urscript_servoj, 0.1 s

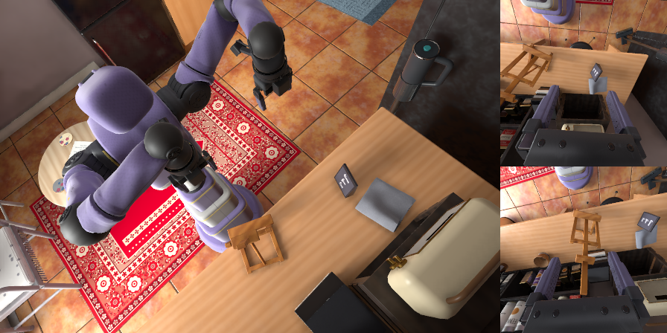R joints 125 9 -76 89 -57 106 -88, 287 36 513, 0 1 -100, 5 100 1, 68. L joints 12 125 18 106 131 -105 21, 257 294 517, -2 3 -100, 4 100 3, 68. Torso joints 556. Camera 599 42 1122, -38 14 -92, 65 74 -15
servoj([2.1749, 0.1607, -1.3281, 1.5506, -1.0014, 1.8573, -1.5403]) # right
rq_move(0) # right
servoj([0.2124, 2.1826, 0.3142, 1.8465, 2.2891, -1.8391, 0.3694]) # left
rq_move(0) # left
set_torso([0.556])

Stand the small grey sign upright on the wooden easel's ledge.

servoj([2.1717, 0.1531, -1.3017, 1.5388, -1.0075, 1.8844, -1.5347]) # right
servoj([0.2091, 2.1911, 0.3268, 1.8274, 2.2992, -1.8544, 0.3667]) # left
set_torso([0.532])
